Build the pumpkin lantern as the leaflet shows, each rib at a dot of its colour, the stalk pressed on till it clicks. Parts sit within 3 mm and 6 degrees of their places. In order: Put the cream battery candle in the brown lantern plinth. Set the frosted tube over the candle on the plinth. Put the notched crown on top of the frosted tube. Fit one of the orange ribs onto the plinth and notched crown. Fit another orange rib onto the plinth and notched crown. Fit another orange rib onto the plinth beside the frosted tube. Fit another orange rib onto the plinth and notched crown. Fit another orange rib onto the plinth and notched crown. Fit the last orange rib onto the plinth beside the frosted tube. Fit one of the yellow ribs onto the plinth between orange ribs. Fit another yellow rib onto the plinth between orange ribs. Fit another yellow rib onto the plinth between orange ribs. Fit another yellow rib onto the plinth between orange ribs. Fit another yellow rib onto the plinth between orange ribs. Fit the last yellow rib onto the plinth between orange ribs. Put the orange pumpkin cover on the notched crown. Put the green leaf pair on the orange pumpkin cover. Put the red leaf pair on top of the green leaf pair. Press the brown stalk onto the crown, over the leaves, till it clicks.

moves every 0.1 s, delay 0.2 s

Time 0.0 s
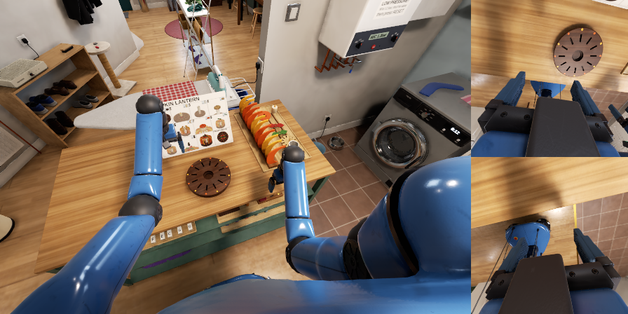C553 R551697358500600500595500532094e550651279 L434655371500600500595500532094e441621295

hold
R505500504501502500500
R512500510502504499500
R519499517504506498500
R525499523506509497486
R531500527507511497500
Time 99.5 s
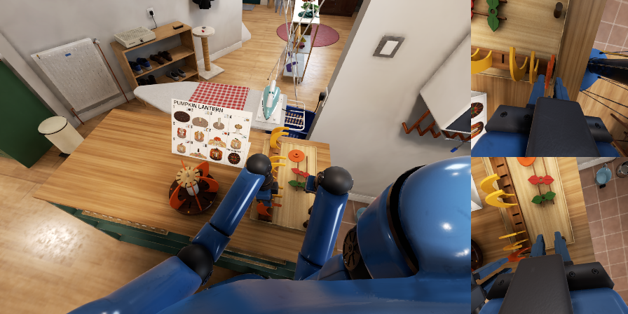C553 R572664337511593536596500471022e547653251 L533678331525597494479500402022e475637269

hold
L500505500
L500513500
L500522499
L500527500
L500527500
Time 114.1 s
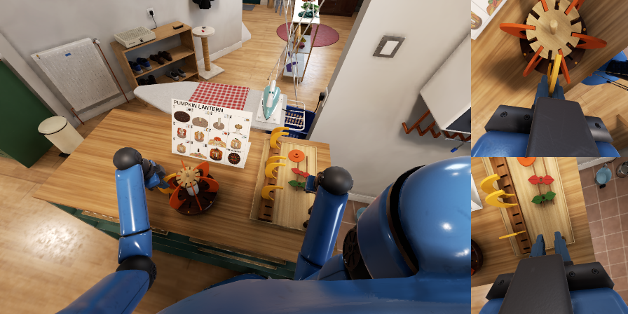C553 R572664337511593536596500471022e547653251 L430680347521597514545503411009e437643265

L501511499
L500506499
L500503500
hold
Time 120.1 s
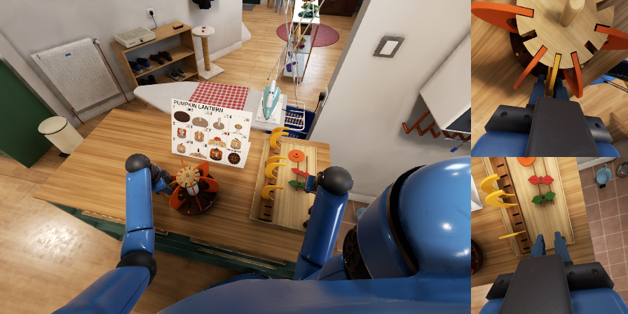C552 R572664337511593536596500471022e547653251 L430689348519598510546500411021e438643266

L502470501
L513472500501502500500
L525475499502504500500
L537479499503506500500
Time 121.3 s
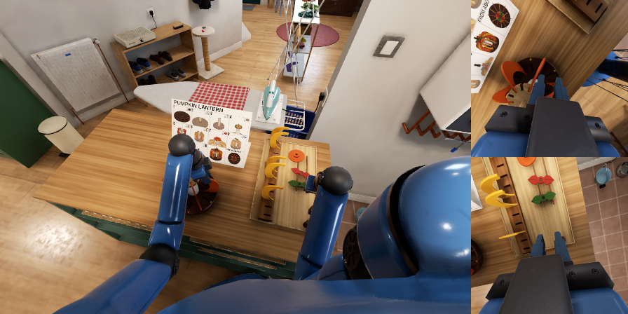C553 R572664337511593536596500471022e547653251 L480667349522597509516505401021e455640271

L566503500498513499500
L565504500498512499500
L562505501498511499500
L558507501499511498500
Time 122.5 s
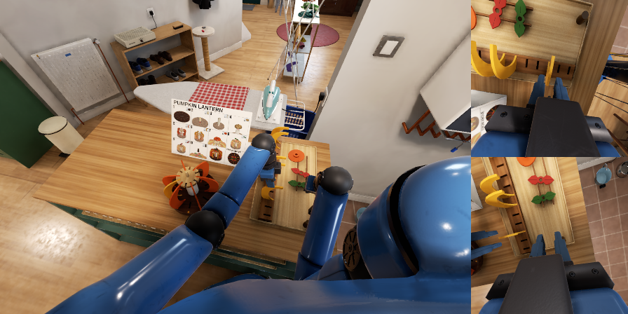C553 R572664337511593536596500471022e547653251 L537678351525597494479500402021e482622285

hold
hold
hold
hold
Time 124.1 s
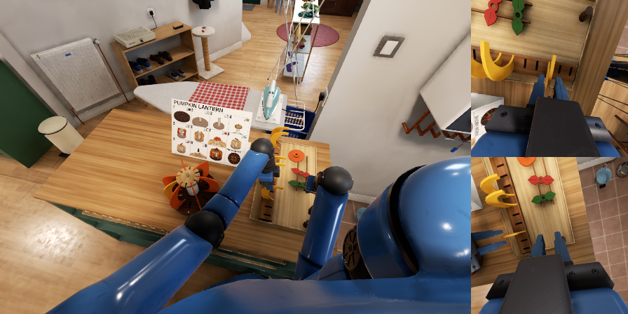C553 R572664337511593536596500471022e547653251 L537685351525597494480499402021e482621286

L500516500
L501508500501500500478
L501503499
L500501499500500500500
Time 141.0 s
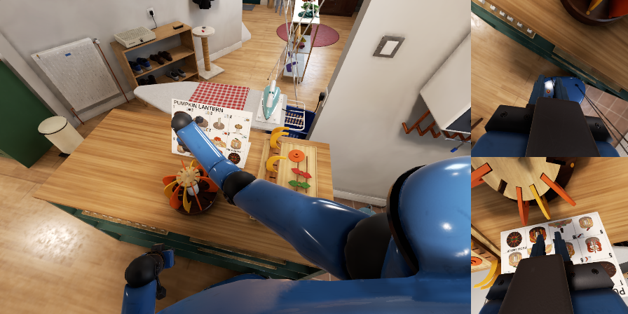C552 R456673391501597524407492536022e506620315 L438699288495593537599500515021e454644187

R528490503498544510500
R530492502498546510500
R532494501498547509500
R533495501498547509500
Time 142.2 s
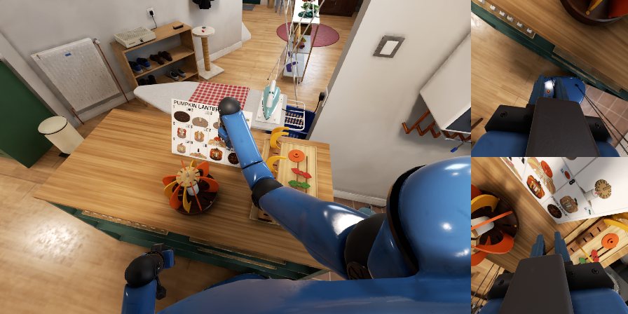C553 R498666393500599514581492558022e528632314 L438699288495593537599500515021e454644187

R536502498498547505500
R536503498498547505500
R535503498498547504500
R533503497498548504500
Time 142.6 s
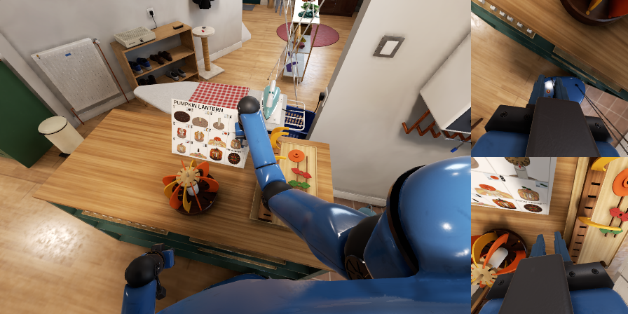C553 R515667393500600510599501489022e536634314 L438699288495593537599500515021e454644187

R532504497498548503500
R531505497497547503500
R528505497497546503500
R525506497498544502500
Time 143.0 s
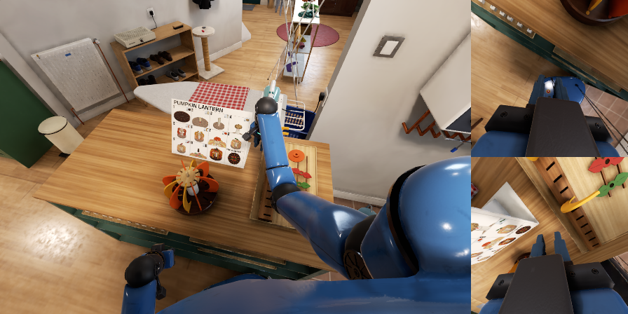C553 R530668392500600506566504425022e542635314 L438699288495593537599500515021e453644187

R522507497498540501500
R519507497497536500500
R515508498497530500500
R511509498498523500500
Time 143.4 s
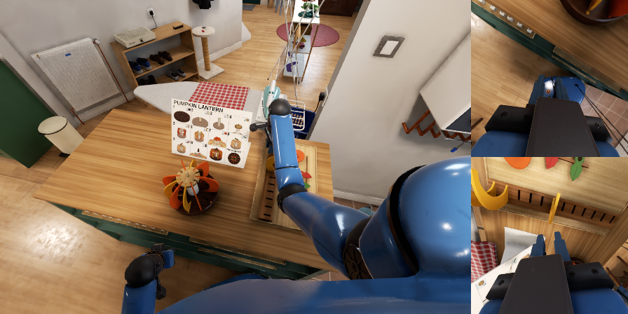C553 R541671391500600502508502400022e546636313 L438699288495593537599500515021e453644187

R506512499499513500500
R502513500
R500510500
R500506499
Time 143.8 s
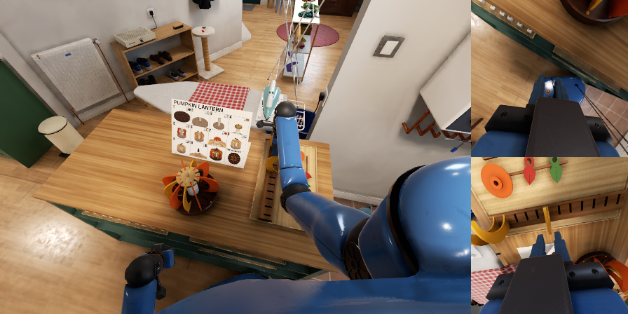C553 R545676390500600499479499402022e548636313 L438699288495593537599500515021e453644187

R500503499
hold
hold
hold
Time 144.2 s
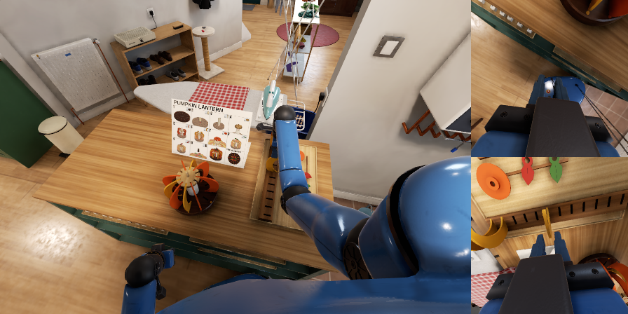C553 R545679390500600499479499402022e548637312 L438699288495593537599500515021e453644187

R500499503501500500500
R500500506
R500505505
R500511502
R500520499
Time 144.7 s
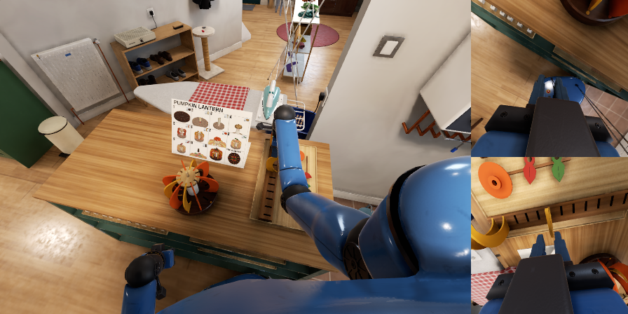C553 R545680392500600500479500402022e548636313 L438699288495593537599500515021e453644187

R500527498
R500527499
R500523500
R500516500
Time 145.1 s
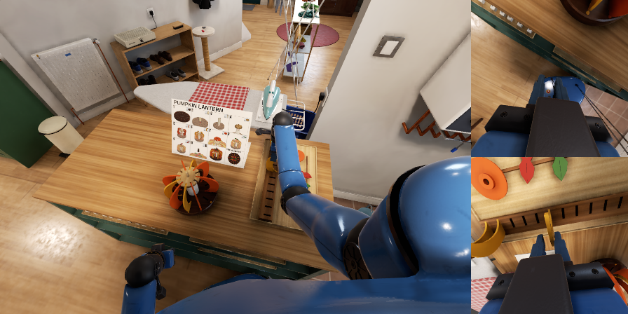C553 R545690392500600500479500402022e548637312 L438699288495593537599500515021e453644187

R500509500501500500478
R499504498
R499501496500500500500
hold
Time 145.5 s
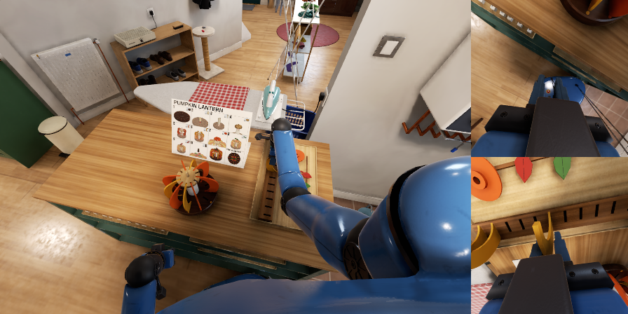C553 R545695391500600501479501402022e548637311 L438699288495593537599500515021e453644187

R500499499
R500496499
R500493500
R500488500
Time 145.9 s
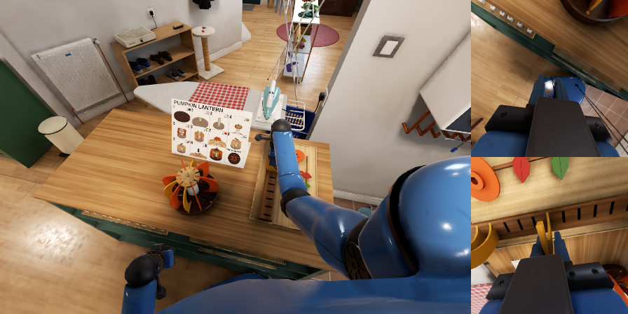C553 R544695391500600500479500402010e548638310 L438699288495593537599500515021e453644187

R500484500
R500482500
R499480499500498500500
R492483492500490500500
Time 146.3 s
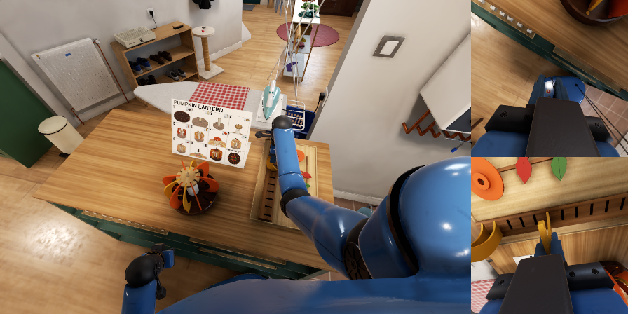C553 R544688391500600500479500402010e548638311 L438699288495593537599500515021e453644187

R485488485500480500500
R478493478500471500500
R471496472500464501500
R466500468500458501500
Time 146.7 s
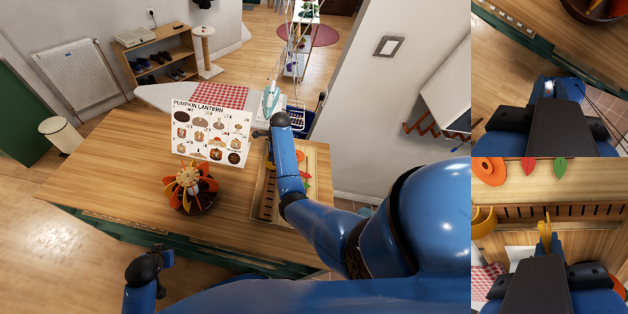C553 R538682384500600501508501400010e545641306 L438699287495593537599500515021e453644187

R463502465501455501500
R459503464501454501500
R456504463501453500500
R453504464501452500500
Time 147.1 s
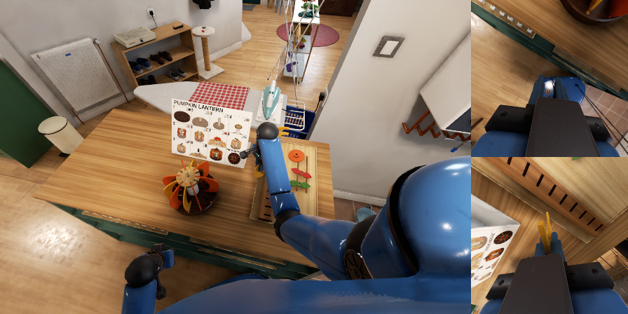C553 R522683369498600502569503427010e542646293 L438699288495593537599500515021e453644187

R452504465500453500500
R451503468500453500500
R451502472500452500500
R451500478500453500500
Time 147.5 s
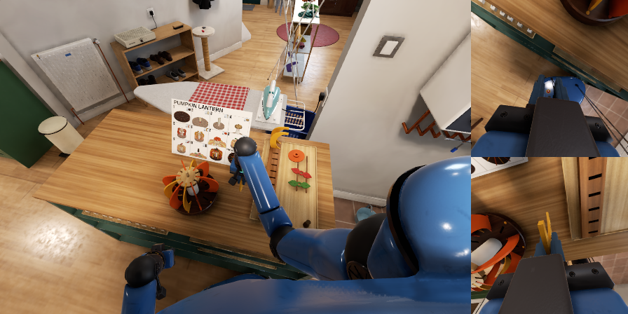C552 R501685353497600502600503492010e538649284 L438699288494593537599500515021e453644187

R452498484500454500500
R454495492500457499500
R457494499500461499500
R464496503500468499500
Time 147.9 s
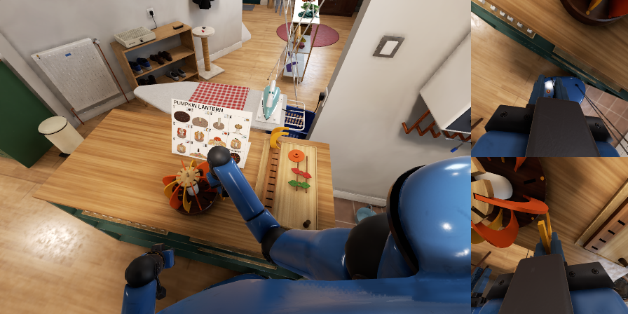C552 R480684345498600500581501559010e529647285 L438699288494593537599500515021e453644187

R473499505500476499500
R485505503500487499500
R496510501500496500500
R501509500
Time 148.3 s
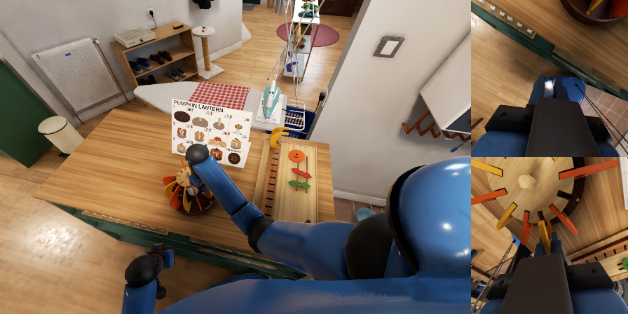C553 R468684346501600500554500584010e522643290 L438699288495593537599500515021e454644187

R501506499
R500504500
hold
hold
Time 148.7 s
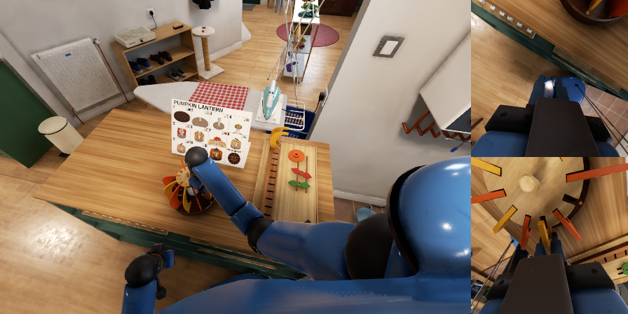C552 R468687346500600500554500584010e522644289 L438699288494593537599500515021e453644187

hold
R500502500
R500505500
R500506500
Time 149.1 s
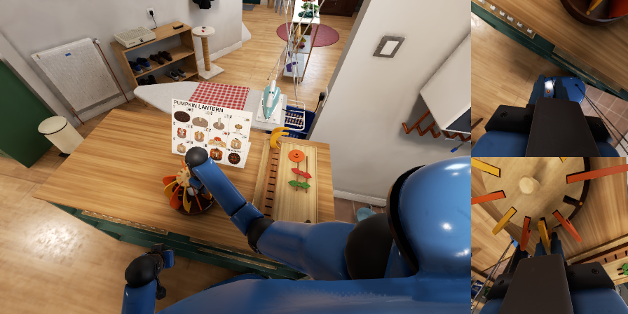C553 R468688346500600500554500584010e522644289 L438699288495593537599500515021e454644187

R500507500
R500510500
R499512500
R500508500
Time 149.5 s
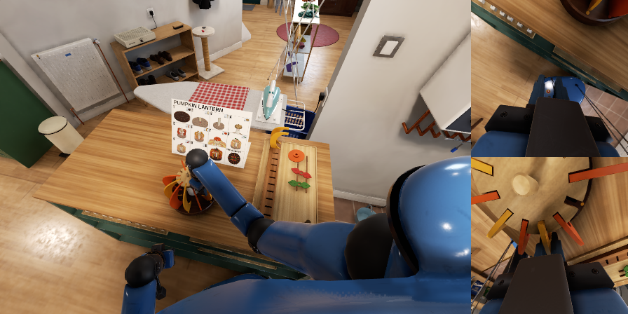C552 R468691347500600500554500584010e522644289 L438699288495593537599500515021e453644187

hold
hold
R500503500500500500500
hold
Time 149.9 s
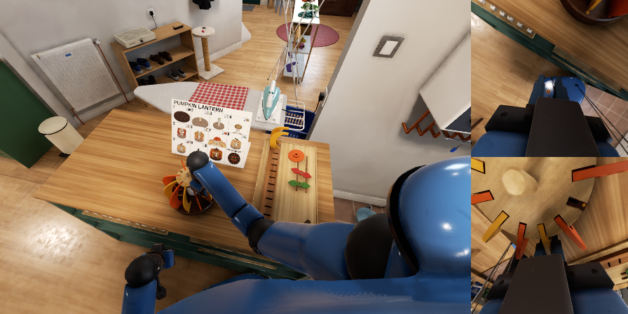C552 R468693347500600500554500584010e522644289 L438699288494593537599500515021e453644187

R500503500500500500512
hold
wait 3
R500499500
R501498499
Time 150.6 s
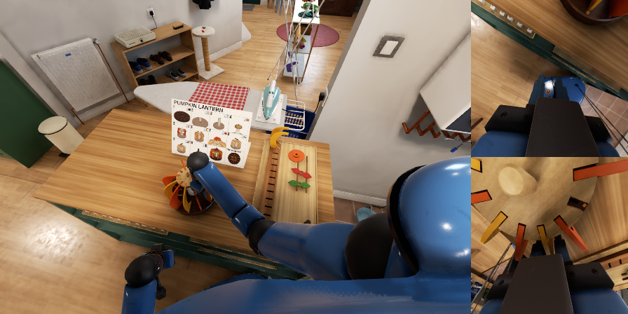C553 R468694346500600500554500584022e523644289 L438699288495593537599500515021e454644187

R504496497
R507494495
R512492492
R517491489
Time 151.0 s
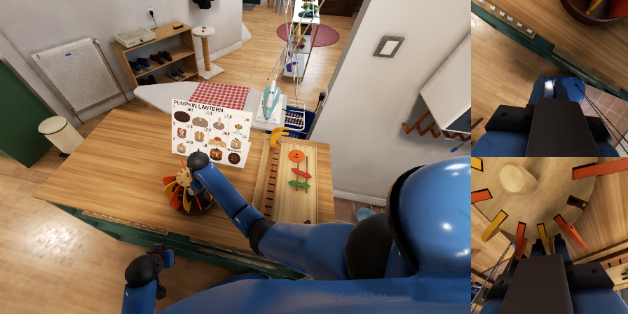C552 R469693346500600500554500584022e524645288 L438699288495593537599500515021e454644187

R521491486
R525489486
R533487493503500499500
R540485502506500499500
